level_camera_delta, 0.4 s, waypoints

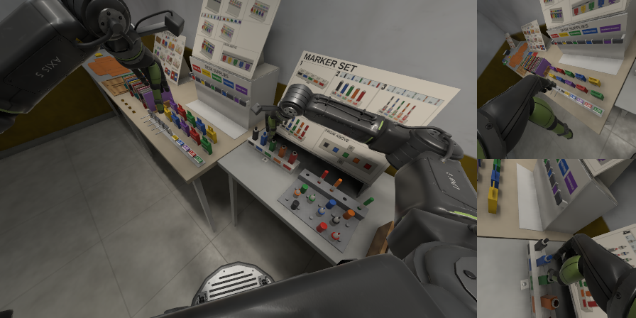R 123 409 497, 1 100 2, -15 -2 99, 13, tips 15 27 124, 15 66 126, 6 43 74, -10 42 64, -22 41 58. L -211 223 419, 0 100 0, 21 0 -98, 96, tips 15 12 123, 21 -106 124, 4 -106 125, -13 -107 122, -28 -104 102. Base. Camera 522, 0 76 66, 100 0 0

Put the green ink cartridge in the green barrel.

R603487391499479500499t500500500i500500500m500501500r500498502l501498501 L501499499500500500500 B500500500
